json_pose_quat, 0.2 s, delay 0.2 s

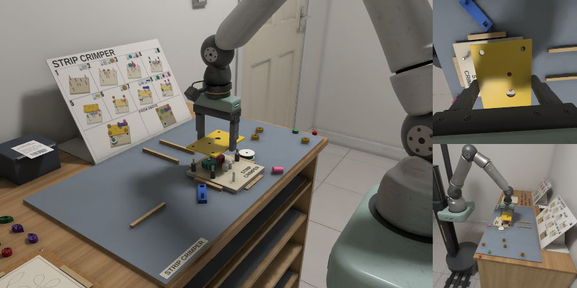R 508 -33 92, -1 0 -100, 100 0 -1, 87. Base. Camera 23 670 486, 51 -74 -43, -82 -57 1
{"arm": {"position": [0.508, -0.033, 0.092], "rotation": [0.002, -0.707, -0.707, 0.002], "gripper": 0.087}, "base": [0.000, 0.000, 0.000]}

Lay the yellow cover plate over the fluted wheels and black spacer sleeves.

{"arm": {"position": [0.508, -0.033, 0.083], "gripper": 0.077}}
